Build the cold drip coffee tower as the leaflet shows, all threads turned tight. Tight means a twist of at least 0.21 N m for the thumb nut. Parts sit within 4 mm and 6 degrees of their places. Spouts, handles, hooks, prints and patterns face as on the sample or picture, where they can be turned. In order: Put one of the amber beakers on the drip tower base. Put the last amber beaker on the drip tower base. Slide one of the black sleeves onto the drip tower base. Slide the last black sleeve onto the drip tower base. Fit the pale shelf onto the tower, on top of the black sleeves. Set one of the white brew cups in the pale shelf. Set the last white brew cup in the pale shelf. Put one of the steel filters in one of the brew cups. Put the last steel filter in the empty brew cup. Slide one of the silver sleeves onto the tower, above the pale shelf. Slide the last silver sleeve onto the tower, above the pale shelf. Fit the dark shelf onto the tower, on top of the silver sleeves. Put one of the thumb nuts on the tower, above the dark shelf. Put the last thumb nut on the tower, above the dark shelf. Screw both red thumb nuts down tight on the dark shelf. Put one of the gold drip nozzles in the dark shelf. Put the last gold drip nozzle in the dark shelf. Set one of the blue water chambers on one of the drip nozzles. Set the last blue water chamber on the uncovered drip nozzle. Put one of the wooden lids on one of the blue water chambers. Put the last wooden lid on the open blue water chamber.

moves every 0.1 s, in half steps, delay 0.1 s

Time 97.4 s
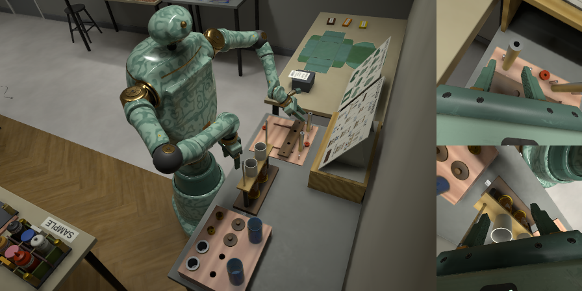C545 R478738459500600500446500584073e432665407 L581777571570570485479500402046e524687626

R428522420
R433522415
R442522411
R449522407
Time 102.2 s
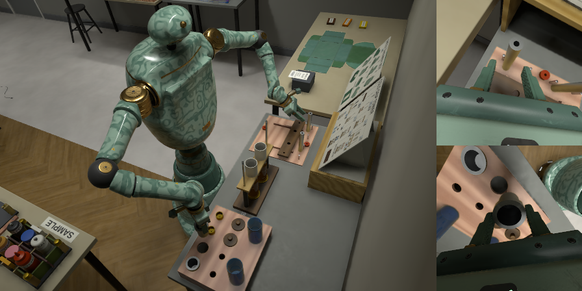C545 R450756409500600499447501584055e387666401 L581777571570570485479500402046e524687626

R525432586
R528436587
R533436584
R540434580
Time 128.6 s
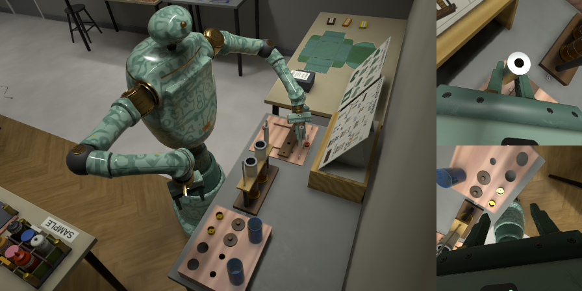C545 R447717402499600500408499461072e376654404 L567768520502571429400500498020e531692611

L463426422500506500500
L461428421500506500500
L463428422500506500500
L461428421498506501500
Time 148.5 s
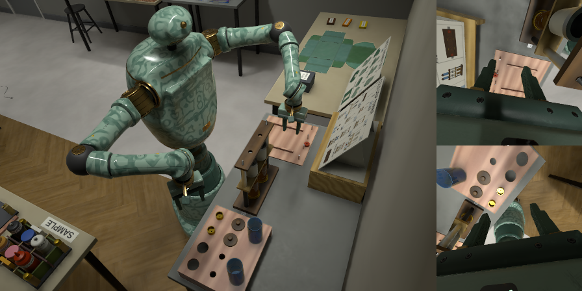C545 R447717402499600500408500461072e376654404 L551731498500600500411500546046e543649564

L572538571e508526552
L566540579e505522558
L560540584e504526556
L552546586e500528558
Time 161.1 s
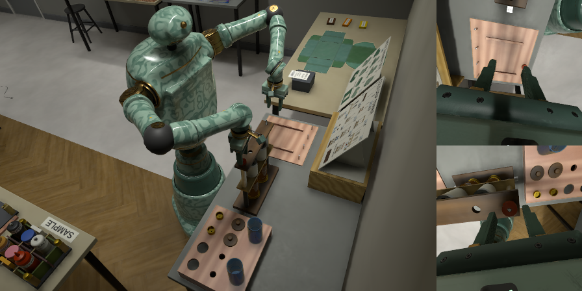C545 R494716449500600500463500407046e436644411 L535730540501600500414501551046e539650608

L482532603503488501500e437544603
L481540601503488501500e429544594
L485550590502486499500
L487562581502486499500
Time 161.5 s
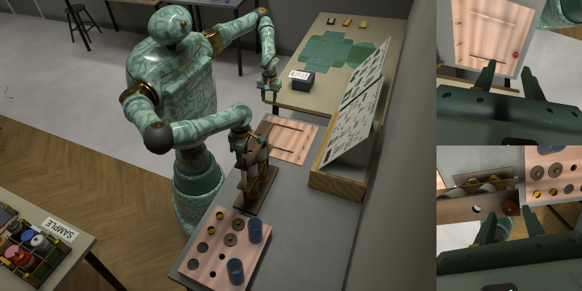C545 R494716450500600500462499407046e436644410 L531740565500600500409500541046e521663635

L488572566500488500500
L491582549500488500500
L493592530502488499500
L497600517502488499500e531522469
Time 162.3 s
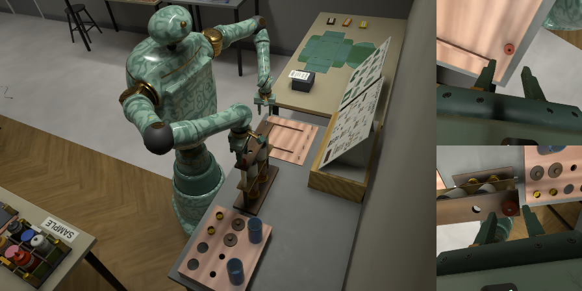C545 R494716450500600499462499407046e436644411 L528781580500600500403500525046e526675628

L497572499e519540462
L497544499500498500500
L500520500
hold
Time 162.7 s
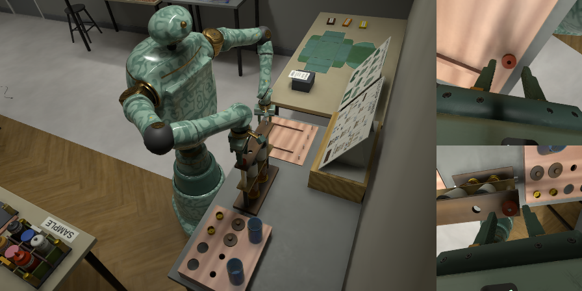C545 R494716449500600499462499407046e436644411 L528795579500600500402500521046e529682622

hold
hold
L500514500
L500530500
L498530501
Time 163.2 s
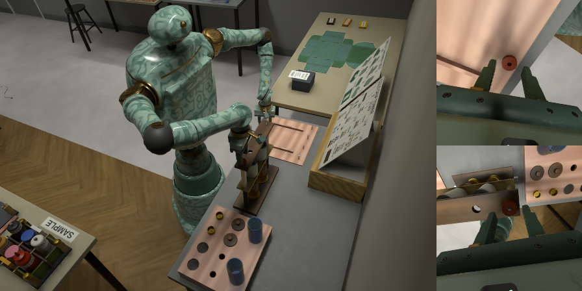C545 R494716449500600500462499407046e436644411 L529796579500600500402500521046e529682621

L500522500499500498500
L498512501
hold
hold
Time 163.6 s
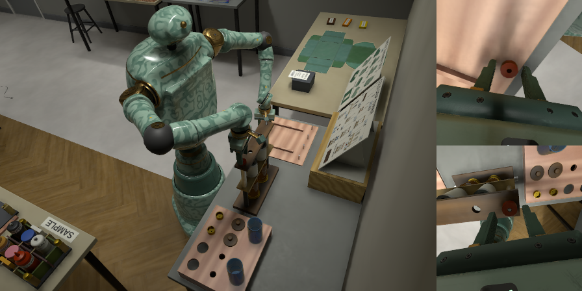C545 R494716449500600500462499407046e436644411 L528802579501600500402501521046e530686619

L500498500500500500460
L500500500500500500460
L500500500500500500461
hold
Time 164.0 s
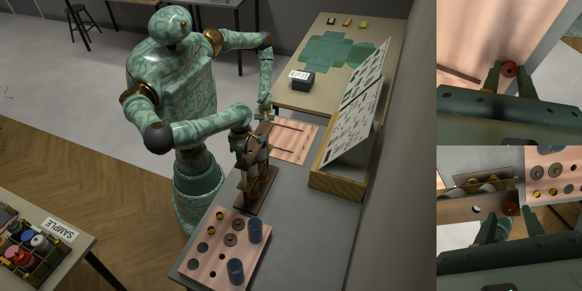C545 R494716449500600500462499407046e436644411 L528802579501600500402501521029e530686619

hold
hold
R498514501 L500482500
R498528501 L501462497500498500500
R498530501 L506440481500492500500
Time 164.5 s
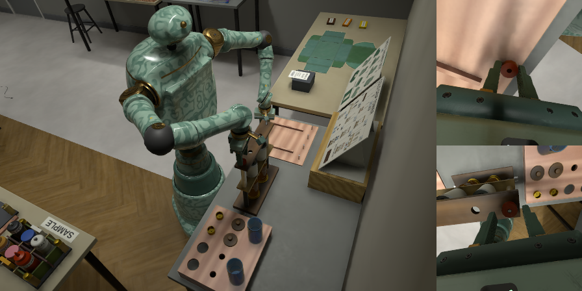C545 R494718450499600499462499407046e436644410 L529799579501600500402501521029e529685619

R499522498501500497460 L509426464501484502500
R499512498501500497460 L514418448501476502500
R498504501500500500461 L517418436500470500500
L519422430500466500500
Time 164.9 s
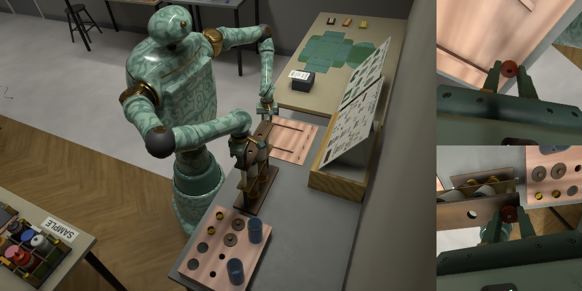C545 R494722449500600500462500407028e436647410 L531782571501600500400501507029e530678623

L521424425500466500500e526478467
L520424423501464502500
L521426425501464502500
L519426426500464500500
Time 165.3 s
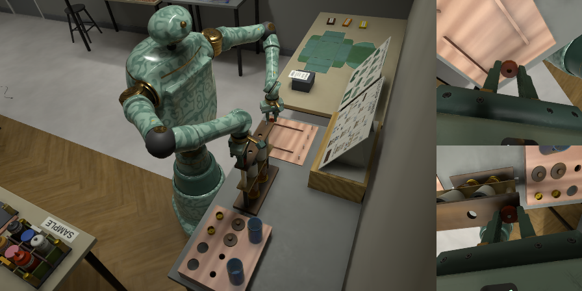C545 R494722449500600500462500407028e436647410 L535766554500600500402500480029e534673617

L514424426500464500500
L506422428500464500500
L501420430500464500500
L493416432500464500500
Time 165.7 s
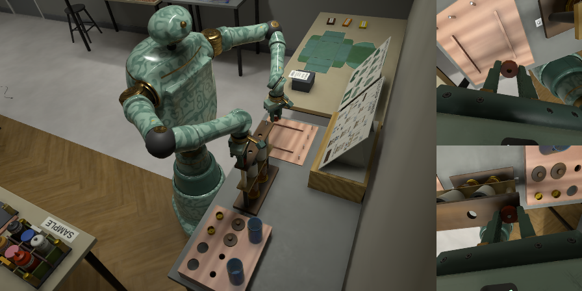C545 R494722449500600500462500407028e436647410 L538746537500600500413500451029e541666604

L487416435500464500500
L480416438500464500500
L474416439500464500500e510442444
L469416442500464500500e504434442
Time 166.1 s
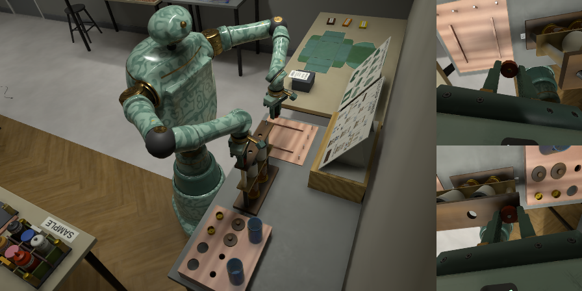C545 R494722449500600500462500407028e436647410 L534727523501600500429501430029e544655592

L465418444501466502500
L462424443499470503500
L463436445498474501500
L470470454500482500500
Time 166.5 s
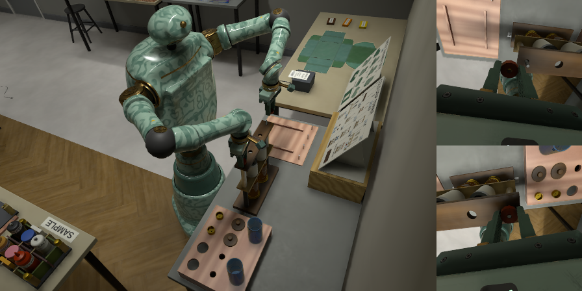C545 R494722449500600500462500407028e436647410 L526713512500600500445500416029e544644582

L479506466500488500500
L488528481498492501500
L496532493498496501500
L500520500
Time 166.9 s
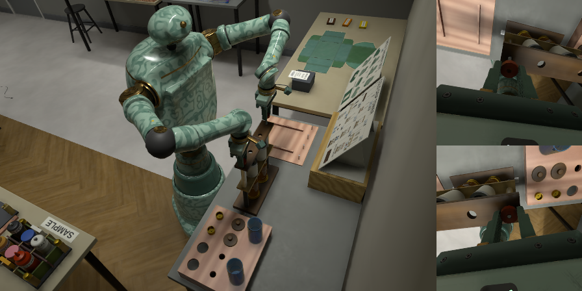C545 R494722449500600500462500407028e436647410 L523715505500600500453500412029e543642572

hold
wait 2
L498500501
L498502501
L498504501
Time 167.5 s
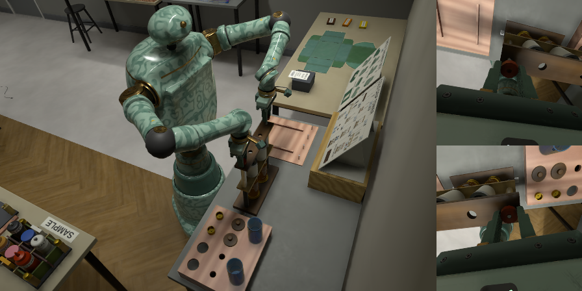C545 R494722449500600500462500407028e436647410 L523716505500600500453500412029e543643572

L498508501501500497500
L498510501
L500510500500500500500
L500510500
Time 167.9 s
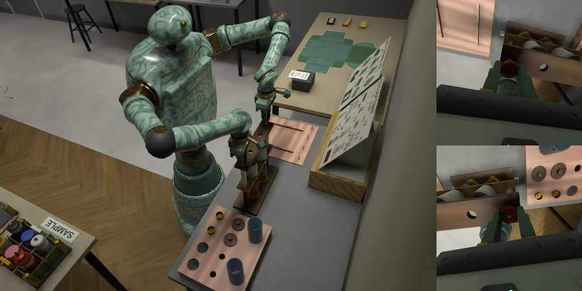C545 R494722449500600500462500407028e436647410 L522718505501600500453501412029e543644571

L500510500
L498510501
L498510501
L498510501
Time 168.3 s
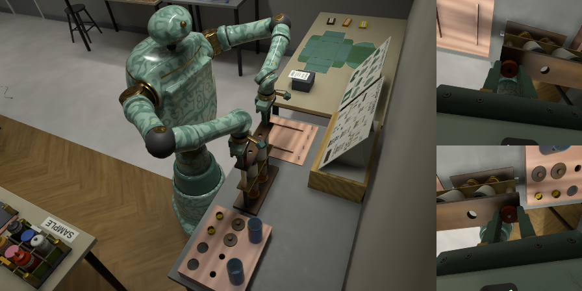C545 R494722449500600500462500407028e436647410 L522720505501600500453500412029e543645571

L500510500
L500510500
hold
hold
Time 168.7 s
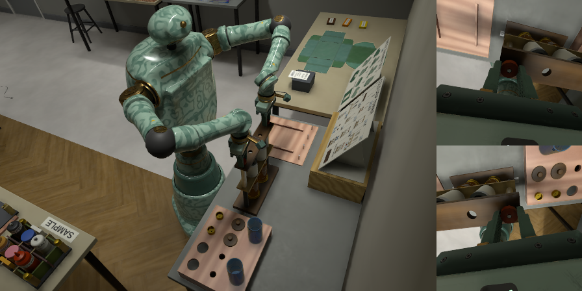C545 R494722449500600500462500407028e437647410 L522722505501600500453500412029e544646571

R500502500500548500500
R500502500500596500500 L498506501500508500500
R500502500500614500500 L498508501500546500500
R500502500500614500500 L498508501500588500500
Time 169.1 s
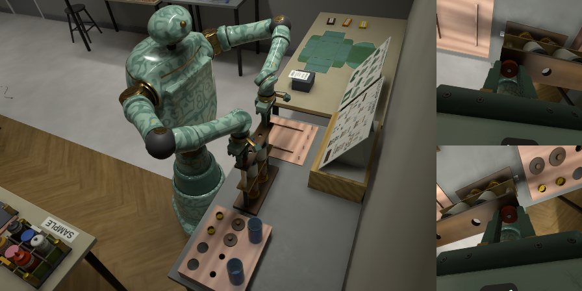C545 R494722449500600499425500434028e436650410 L522722505501600500447500415029e544647571

R500502500500614500500 L498508501501608502500
R500502500502616499500 L498508501501612502500
R498502501502616499500 L497508499501612502500
R498502501500614500500 L497508499500612500500
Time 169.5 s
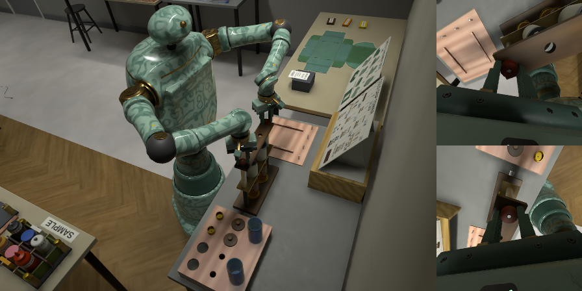C545 R494722449500600500401501514028e436654409 L523722505501600500402501478029e545653572

R498502501500614500500 L497508499500612500500
R498502501500616500500 L496508500501612502500
R498502501502616499500 L496508500501612502500
R498502501502614499500 L496508500501612502500
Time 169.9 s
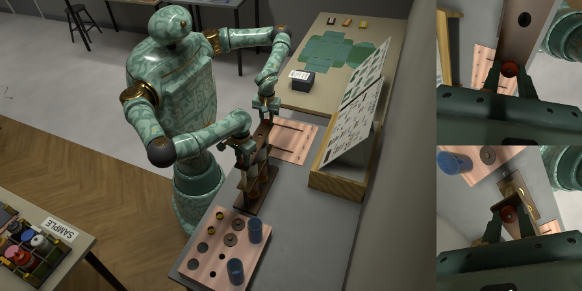C545 R494722449500600499438501578028e435657408 L523722505501600500413501550029e545658573

R498502501500614500500 L496508500501612502500e499542503
R498502501501616502500 L496508500501612502500
R498502501503614501500 L494508501501612502500
R498502501500614500500 L494508501501612502500
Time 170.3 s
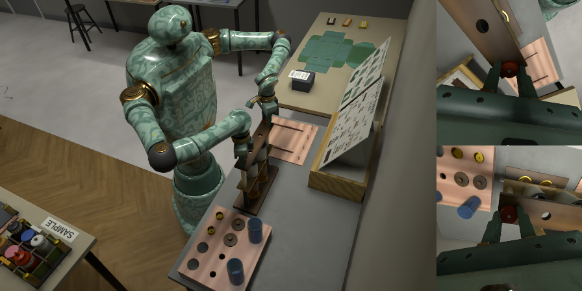C545 R494722449500600499519501598028e435662408 L523722505501600500479500598029e545665574

R498502501500616500500 L494508501501614502500
R498502501500614500500 L494508501501614502500
R498502501500614500500 L494508501501612502500
R498502501502614499500 L495508503501612502500e494542501
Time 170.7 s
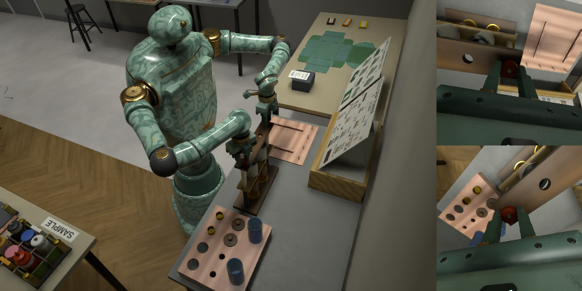C545 R494722449500600499587500550028e434668408 L523722505501600500560499580029e544671574

R498502501502616499500 L495508503501614502500e491544500
R498502501500616500500 L495508503501612502500e490540498
R498502501500616500500 L495508503501612502500e490538498
R498502501500606500500 L495506503501606502500e491536496
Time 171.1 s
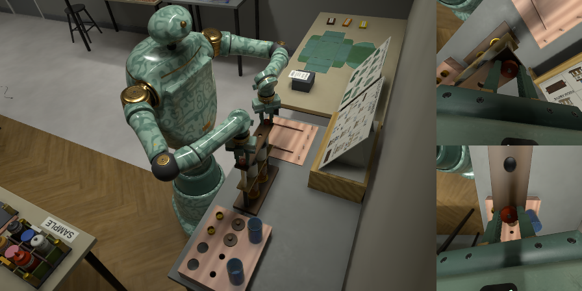C545 R494722449500600499590499456028e434676409 L523722505501600499600499499029e543680573

R498502501500566500500 L495506503501566502500
R498502501500524500500 L495506503501524502500
hold
hold
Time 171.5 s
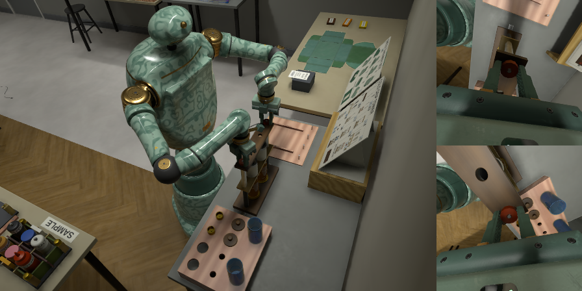C545 R494722449500600499566499425028e434678410 L523722505501600499592498460029e542683573

R498500501 L498498501500500500500
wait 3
R498500501500500500512 L498500501500500500511
hold
hold
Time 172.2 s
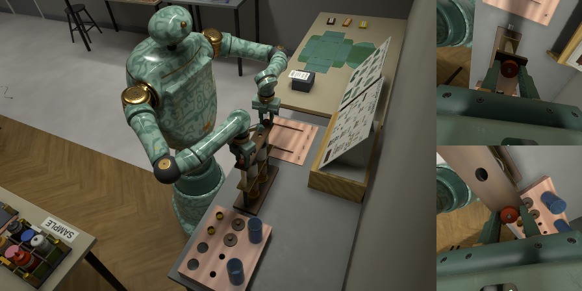C545 R494723449500600500566500425040e434678410 L523722505501600499592499460040e542683573

R500498500 L500498500
R500498500500498500500 L500498500500498500500
R500500500500464500500 L498502501501462502500
R500502500500418500500 L496506502501418502500
R500502500500394500500 L499504503500396500500
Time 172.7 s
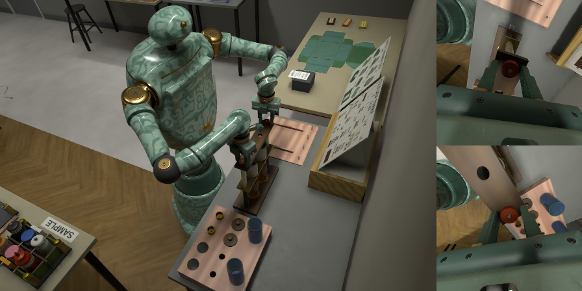C545 R494723449500600500574500432040e434678410 L523722505501600500596499471040e542682573

R498500501500390500500 L499502503500390500500
R498498501500390500500 L498500501500390500500
R498498501500390500500 L498498501500390500500e504474500
R500500500500390500500 L500498500500390500500
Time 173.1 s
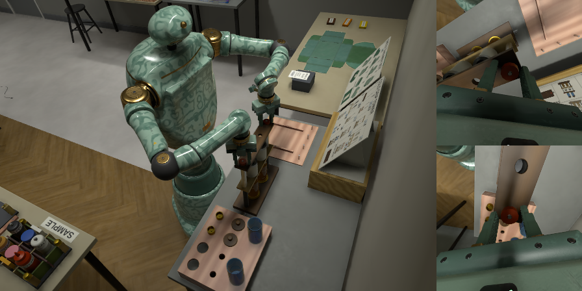C545 R494723449500600500600500508040e434671408 L522723505500600500587500550040e544675574

R500500500500390500500 L500500500500390500500
R500498500500390500500 L500500500500390500500
R498498501502390499500 L500498500500390500500
R499500503502390499500 L498498501500390500500
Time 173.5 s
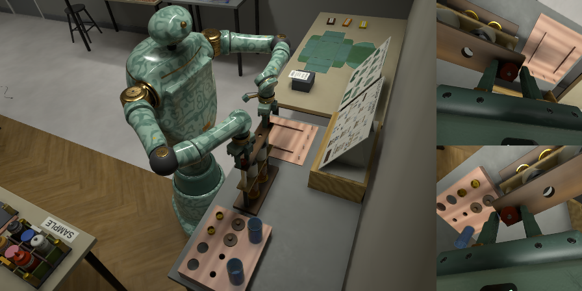C545 R494723449500600499561501580040e435665408 L522723505500600500521500598040e545669574

R498500501500390500500 L498500501500390500500
R500498500499390498500 L501500502500390500500
R500498500500390500500 L501498502500390500500
R498500501500390500500 L498498501500390500500
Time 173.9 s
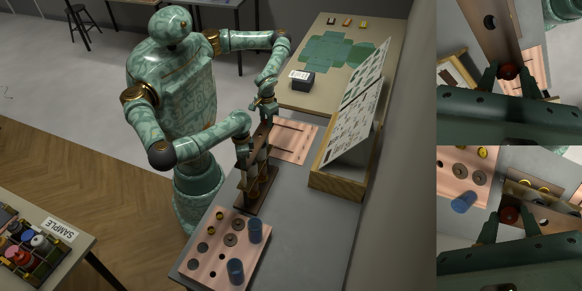C545 R494723449500600500481500598040e435659408 L523723505500600500441501581040e545662574

R498500501500390500500 L498498501500390500500
R500498500500390500500 L500498500500390500500e498480492
R500498500500388500500 L500500500500390500500
R498500501500388500500 L498500501500390500500
